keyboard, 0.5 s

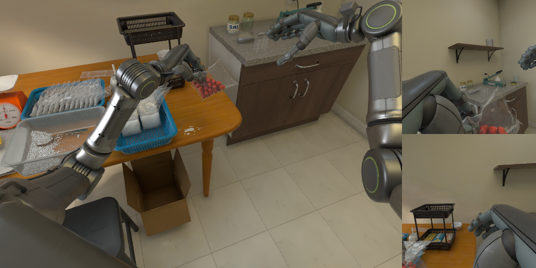R 226 267 638, -69 71 17, -11 -33 94, 101, tips 18 -4 148, 25 115 149, 5 115 149, -15 116 145, -33 116 126. L 2 347 627, 63 67 39, -3 52 -85, 0, tips 17 -38 147, 26 -55 148, 4 -55 148, -14 -56 144, -33 -59 130. Camera 621, 0 71 71, 100 0 0

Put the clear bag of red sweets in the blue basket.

R> d48 r14 s14 i1 e5 l9 x1 L> a102 f41 s36 k6 q12 j15
